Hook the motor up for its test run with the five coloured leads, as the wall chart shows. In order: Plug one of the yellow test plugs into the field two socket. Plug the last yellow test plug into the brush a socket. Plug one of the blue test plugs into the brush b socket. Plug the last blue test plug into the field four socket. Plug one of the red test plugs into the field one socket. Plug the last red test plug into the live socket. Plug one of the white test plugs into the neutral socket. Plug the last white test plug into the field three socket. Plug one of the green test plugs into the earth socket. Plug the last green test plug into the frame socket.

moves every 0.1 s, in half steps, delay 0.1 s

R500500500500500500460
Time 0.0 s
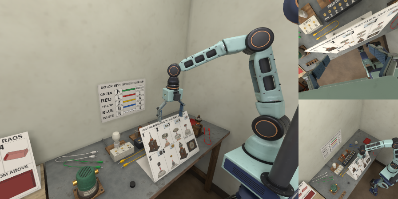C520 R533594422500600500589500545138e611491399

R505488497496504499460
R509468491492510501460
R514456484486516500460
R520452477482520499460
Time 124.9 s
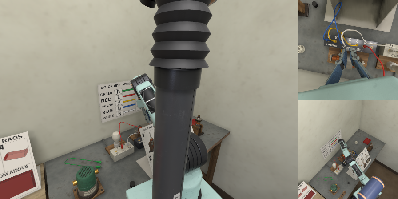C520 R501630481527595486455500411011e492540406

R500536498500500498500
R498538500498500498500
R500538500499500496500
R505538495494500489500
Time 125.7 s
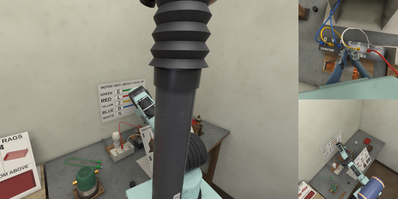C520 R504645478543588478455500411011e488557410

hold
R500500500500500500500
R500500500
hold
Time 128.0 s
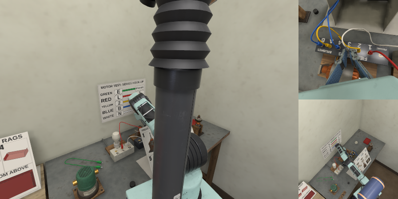C520 R504650478548584476455500411011e489567412

hold
hold
hold
hold
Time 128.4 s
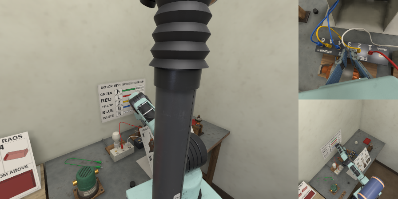C520 R504650478547585476455500411011e488566412

hold
R502502500500500500515
R502502500500500500512
hold
R500500500
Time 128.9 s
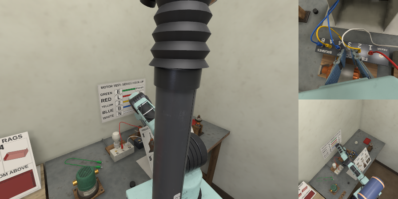C520 R505650478547585476455500411023e489566412

R498496500502500502500
R493484505505500507500
R488472510506500513500
R488468512508500517500
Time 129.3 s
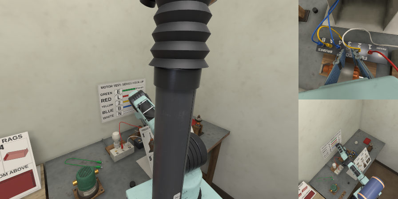C520 R504648478544587478455500411023e488563411

R490466513510500518500
R492464513510500518500
R495456509508500515500
R498440502503498507500
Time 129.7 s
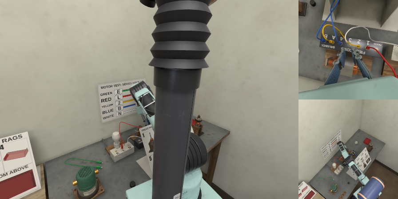C520 R502640481532593484455500411023e490551409

R495422493500496500500
R488414482501492496500
R478412469501490496500
R463418452499488494500
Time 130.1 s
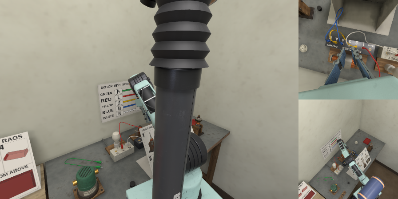C520 R499620477533594487460502409023e488534402

R452430440499488494506
R441444433499488494500
R438454428499490494500
R432466427497492495500
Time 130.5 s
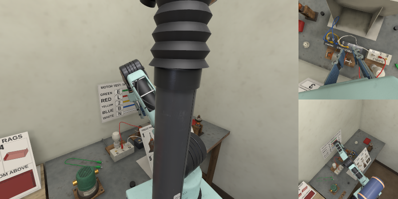C520 R489608465537592490467503405029e483523391

R427478431497494495500
R426488437497492495500
R424492436499492494500
R425500432499494494500
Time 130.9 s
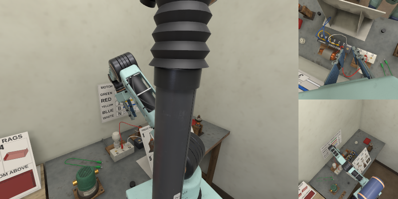C520 R471604448541591492474504403029e474516375

R423508430497492493500
R423514434497492493500
R422522438499492494500
R420536442501490496500
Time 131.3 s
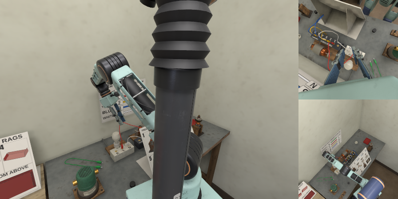C520 R454606433546589494481504402029e467518367

R421548444501488496500
R426554451502488498500
R431558458504488501500
R433562460504488499500
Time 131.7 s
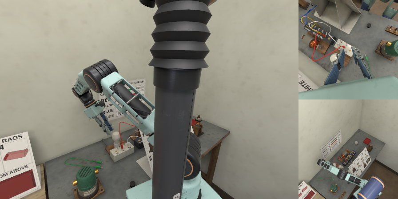C520 R437618422548588501490506401029e458524361

R431564464503486496500
R423560475499488494500
R422552483495490491500
R439546491494494489500
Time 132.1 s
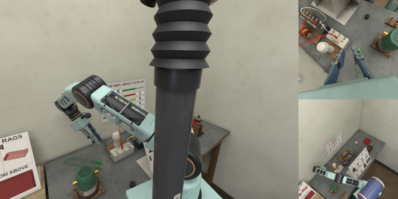C520 R423630416552585505498507400029e450536359

R454542493491496491500
R468542497491498493500
R488546500495500495500
R502544502496500497500
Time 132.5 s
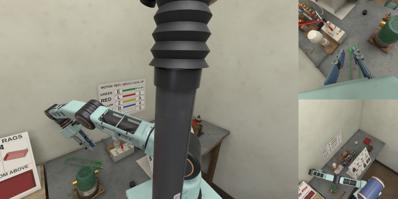C520 R413641415559581501501501400029e445565367

R504524503
hold
R500500500500500500500
hold
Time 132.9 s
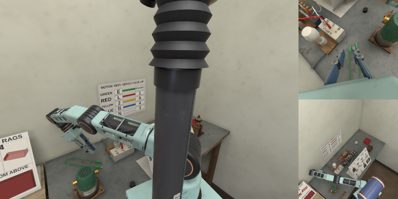C520 R414644415559581501502500400029e445568368

hold
R510516501500504500500
R522536503500508500500
R526552502500508500500
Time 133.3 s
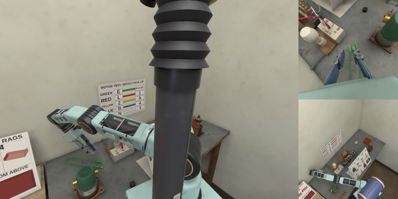C520 R415647415559581500500500400029e445567368

R522556501500506500500
R516556500
R510550499
R505540497
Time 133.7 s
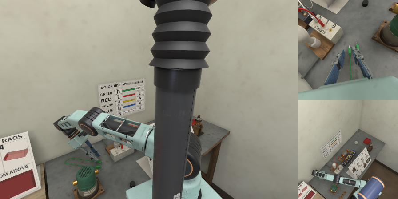C520 R420660415559580497496500400029e445572369

R502528498
R502516498
hold
hold
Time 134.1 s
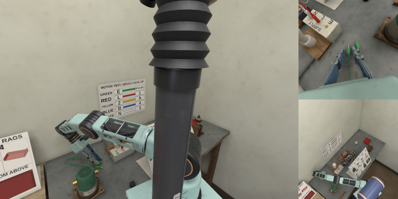C520 R420664415559581498496500400029e445574369

R500500500500500500471
hold
hold
hold
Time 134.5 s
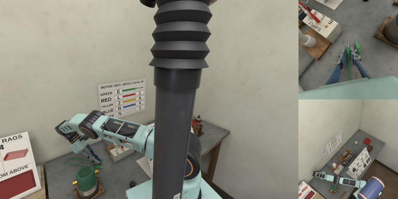C520 R420664415559581498496500400011e445574369

hold
hold
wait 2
R500474500
R502448500500502502500
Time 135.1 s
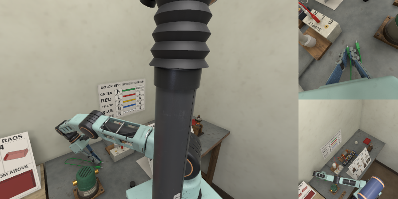C520 R420663415559580498496500400011e445572369

R506438503504508511500
R509446505507514521500
R511462506506518527500
R511480508506518529500
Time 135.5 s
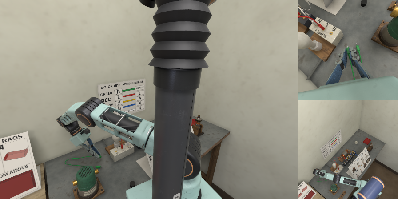C520 R422651415549587496488503401011e447549366

R511492510508520529500
R509496509510520530500
R511496508508520529500
R515494510508520529500
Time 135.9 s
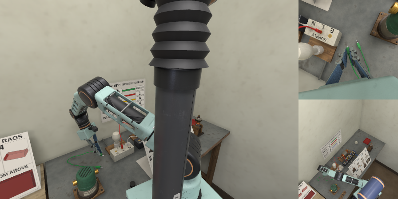C520 R424650417528596496473504404011e454532365

R518492513510518530500
R518492513510518530500
R520490513510518530500
R522486515510518530500
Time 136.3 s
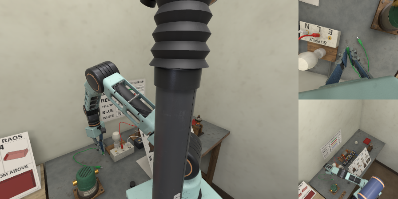C520 R428648420505600501458503409011e464519365

R522484513510520530500
R520486513508520529500
R518488513510520530500
R521488511510522528500
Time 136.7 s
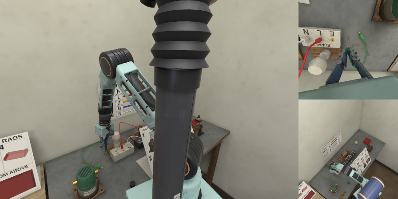C520 R433645423483598509445498416011e478509369

R521492509512524526500
R519498507515524524500
R522504503515524522500
R522504501517524519500e604510576
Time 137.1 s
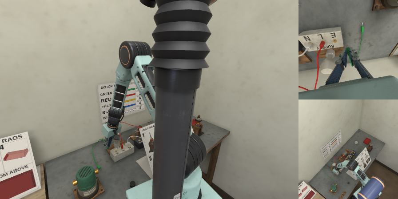C520 R437644425467591524432495427011e496505379

R516500500522524517500e576520562
R511498496522524515500e540522544
R511490494522526513500e511516522
R513484494521530511500
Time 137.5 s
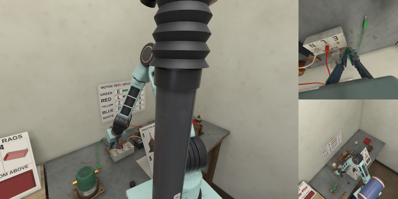C520 R441644424463582544420496441011e506509389

R515474494519532507500
R513466494520530505500
R515460496520532505500
R516460498520532503500
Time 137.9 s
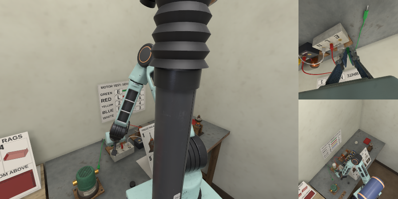C520 R444639423470573561409498458011e502508386

R518470499518532501500
R517486496518530501500
R508524497512520502500
R502556498506510501500
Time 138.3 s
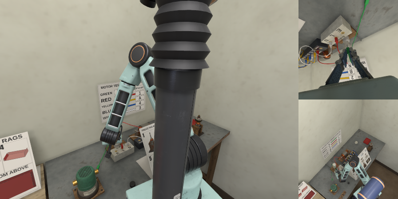C520 R448633422486562577402500482011e491512385

R500560500
R500546498
R500522498
hold
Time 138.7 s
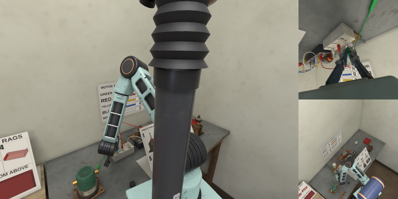C520 R448644422488560579401500485011e485521390

R500502500
hold
hold
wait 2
R500504500
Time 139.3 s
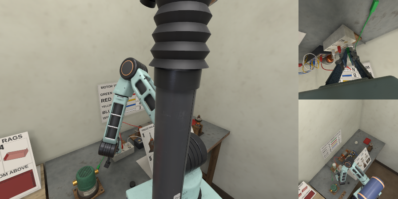C520 R448645422488561578401500484011e484522390

R500508500
R500508502
R500508502
R502508502
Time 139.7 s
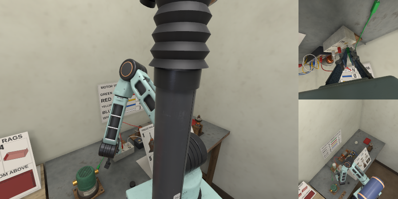C520 R448646422488561578401500484011e484523391

R500508502
R500508500
R500508500
R500510498
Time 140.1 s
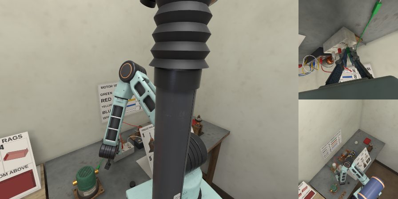C520 R449648422488560579401500485011e483525392

R500514498
R498514498
R498512500
R498514500
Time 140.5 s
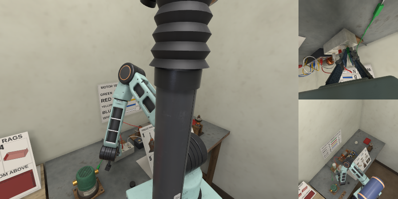C520 R449650422488560579401500485011e482527393

R498516500
R498516500
R498516500
R498518500
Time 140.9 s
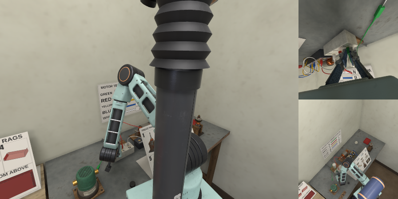C520 R449651422488559580401500485011e481529393

R498502502500500500500
R498500500496500499500
hold
R498502500
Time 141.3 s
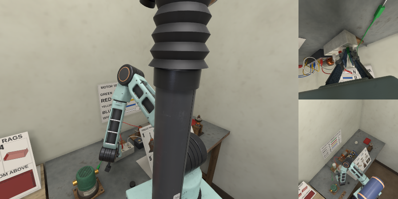C520 R449651422488560579401500485011e481528393

hold
hold
R500500500500500500500
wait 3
R500500500500500500518
hold
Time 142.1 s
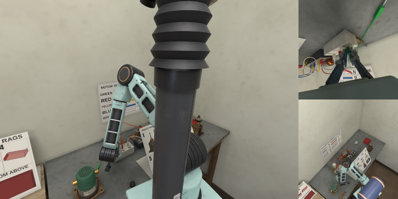C520 R449651422488560579401501485011e481528393

hold
hold
hold
R500486484498500502500
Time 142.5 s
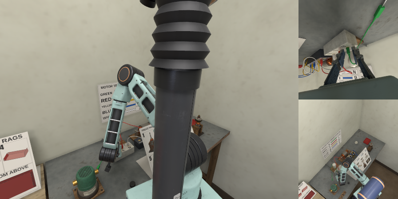C520 R449651422488560579401501485029e481528393

R500466460
R494452457499492496500
R484448469496480487500
R476458484493472481500
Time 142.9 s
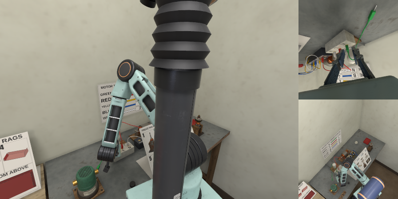C520 R448643415486561578402502480029e484518387

R472474496493470481500
R471486502493468481500
R471492504493468481500
R473492506490468482500
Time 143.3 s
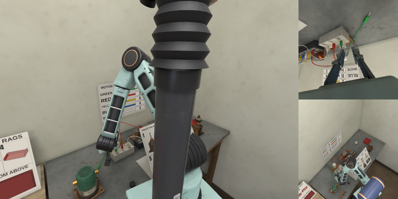C520 R442638414478568570411515458029e490509381

R473494506490468484500
R475496506492468485500
R475496506492468485500
R475498506490466484500
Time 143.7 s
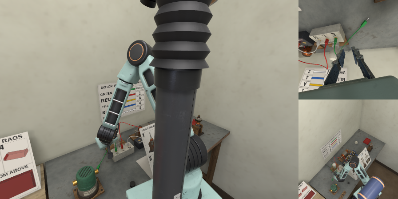C520 R437637415473575561424521439029e494506379

R477500505490466484500
R479502505492466485500
R479504503492466487500
R481506503492466489500
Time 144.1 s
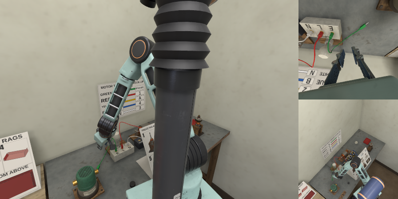C520 R431637417468583546448525418029e497503376

R486506502494466489500
R490506499495466491500
R493506495495464491500
R497506495495464491500
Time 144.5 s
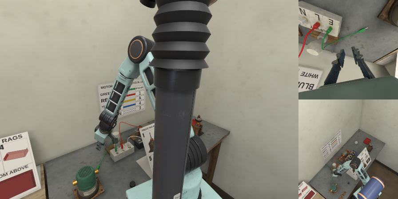C520 R428638417465587534470524408029e496503375

R497506493495462493500
R499508494497462495500
R505508495497464495500
R507508495496464497500
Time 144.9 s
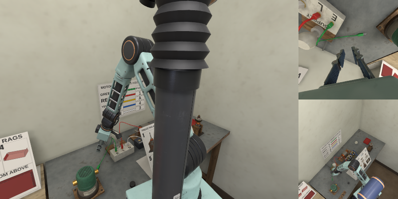C520 R428640415461590519503522402029e491503372

R505506493496464497500
R507504497494464497500
R505502497494464497500
R504502499492464497500
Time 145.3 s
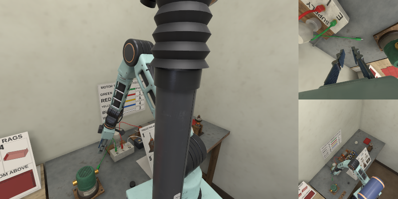C520 R429641414460591504530518406029e491505375

R504502501492464499500
R502500502490464499500
R502498502490464499500
R499498504490464499500
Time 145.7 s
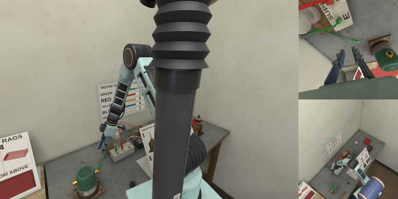C520 R429641414462592489553512416029e490508379

R497500506488464498500
R497500508488466498500
R497498510488466498500
R497496510490466499500
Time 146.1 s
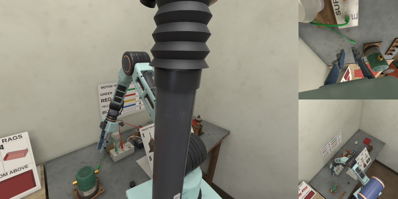C520 R429641416469590470576504435029e486516386

R495496507490464501500
R493498507488464500500
R493502509488464500500
R493504507490464501500
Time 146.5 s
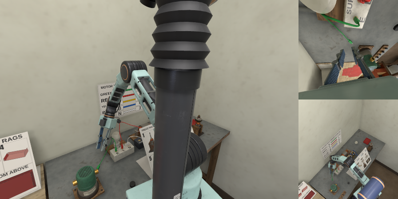C520 R428640418480587455591499458029e482527393

R493506507492466503500
R493510505492466503500
R493514503492468503500
R492524499492474503500
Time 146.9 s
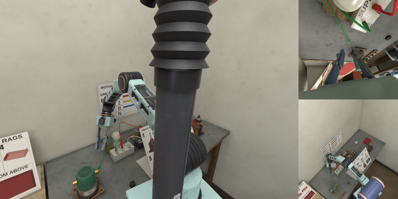C520 R427641419491584447598498481029e479536397

R494536497494482501500
R498530498498490502500
hold
R500500500
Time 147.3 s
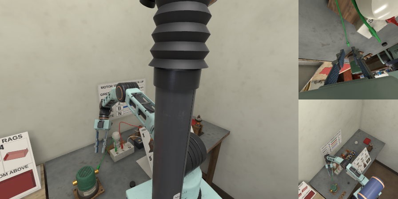C520 R425647419499581442600499497029e475547400

hold
hold
R499510490496498499500
R499522478492494501500
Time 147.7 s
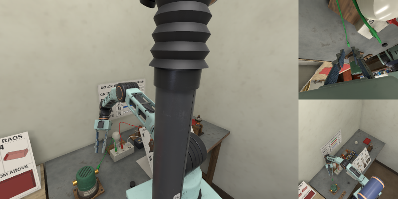C520 R425648418499581441600499497029e475548400

R497536465492494501500
R498542461494496501500
R501548466
R501548478
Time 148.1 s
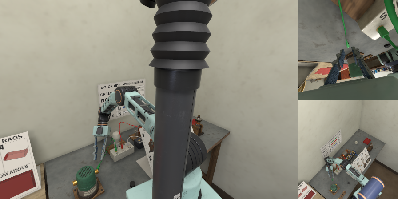C520 R425657410500578437600500500029e473553400

R502540484500500500500
R502528488
R499514496
hold
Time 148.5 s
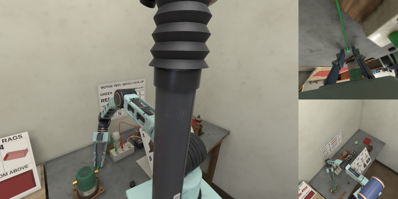C520 R425664408500578437600500500029e472556400

R500500500
hold
R500500500500500500471
hold
